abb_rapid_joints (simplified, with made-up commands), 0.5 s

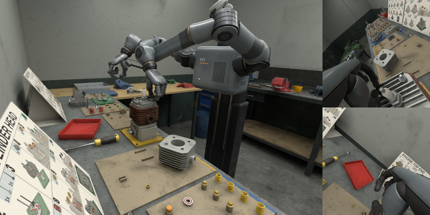R joints 61 109 -58 133 75 -58 58, 528 -326 237, 0 0 -100, 100 -10 0, 9, tips 17 28 107, 26 64 109, 6 43 74, -13 40 67. L joints 113 24 -98 91 110 -105 172, 511 -10 178, 0 0 -100, 2 -100 0, 0, tips 15 -37 107, 25 -55 109, 6 -45 63, -14 -43 56. Torso joints 668. Base. Camera 977 584 379, -62 -73 -29, -77 64 4
T_ROB_R: MoveAbsJ [61.4,108.7,-57.9,132.8,75.0,-57.6,57.8], v10, fine, tool0;
T_ROB_R: g_MoveTo 9.1;
T_ROB_R: Set_thumb [17.4,28.3,107.3];
T_ROB_R: Set_index [25.6,64.5,108.7];
T_ROB_R: Set_middle [5.6,43.3,74.4];
T_ROB_R: Set_ring [-13.1,40.2,66.6];
T_ROB_L: MoveAbsJ [113.2,24.5,-97.8,91.3,110.4,-104.9,172.1], v10, fine, tool0;
T_ROB_L: g_MoveTo 0.0;
T_ROB_L: Set_thumb [14.8,-36.8,107.0];
T_ROB_L: Set_index [24.7,-55.0,109.1];
T_ROB_L: Set_middle [5.6,-45.0,63.2];
T_ROB_L: Set_ring [-13.5,-42.6,56.5];
Set_torso [668.4];
Set_base [0.0,0.0,0.0];

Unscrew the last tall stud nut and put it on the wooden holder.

T_ROB_R: MoveAbsJ [61.4,108.3,-57.9,132.7,74.8,-57.9,57.9], v10, fine, tool0;
T_ROB_R: Set_thumb [17.5,27.4,107.3];
T_ROB_R: Set_index [25.7,64.4,108.8];
T_ROB_R: Set_middle [5.6,43.5,74.1];
T_ROB_R: Set_ring [-13.2,40.2,66.1];
T_ROB_L: MoveAbsJ [120.4,33.6,-105.8,111.1,92.9,-86.8,145.7], v200, fine, tool0;
T_ROB_L: Set_thumb [14.6,-34.6,107.2];
T_ROB_L: Set_index [24.7,-57.9,109.5];
T_ROB_L: Set_middle [5.6,-45.0,63.1];
T_ROB_L: Set_ring [-13.4,-42.4,56.7];
Set_base [0.1,0.0,0.0];
